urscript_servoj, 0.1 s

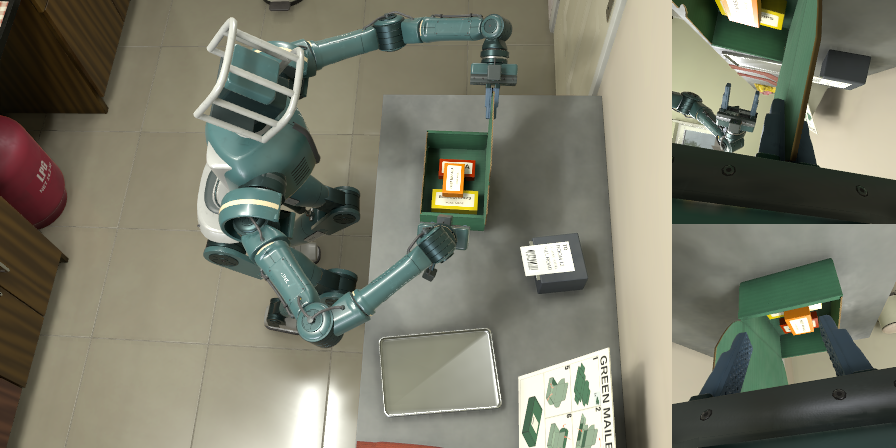R joints 99 57 -81 93 -60 80 -46, 495 -202 978, 10 58 -81, -99 11 -5, 66. L joints 81 29 -52 56 121 -86 118, 591 100 1004, -3 -88 -47, 100 -4 0, 2. Torso joints 252. Base. Camera 496 -976 2591, -15 43 -89, 99 9 -12
servoj([1.7292, 0.9953, -1.4090, 1.6179, -1.0496, 1.3919, -0.8085]) # right
rq_move(103) # right
servoj([1.4165, 0.4976, -0.9122, 0.9859, 2.1060, -1.5015, 2.0662]) # left
rq_move(250) # left
set_torso([0.252])
set_base([0.000, 0.000, 0.0000])

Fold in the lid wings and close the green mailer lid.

servoj([1.6871, 0.9651, -1.3814, 1.4228, -0.9464, 1.3727, -0.9584]) # right
servoj([1.4225, 0.4949, -0.9124, 0.9820, 2.1071, -1.5060, 2.0699]) # left
rq_move(255) # left
set_torso([0.249])
set_base([0.000, 0.000, 0.0001])
